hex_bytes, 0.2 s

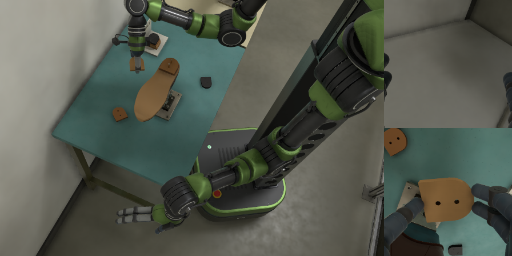R -86 1106 816, -4 100 1, -15 -2 99, 55, tips 0 -37 145, 12 35 147, -12 35 147. L -31 1075 209, -67 74 -10, 75 65 -12, 126, tips 0 75 145, 12 -74 147, -12 -74 147. Base. Camera 1293, 10 89 44, 99 -11 0

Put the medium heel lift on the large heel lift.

69C79F5C680F7FDA2BAFA800800800800800800800800800800800800800800800000800800800800800800800800800800800800
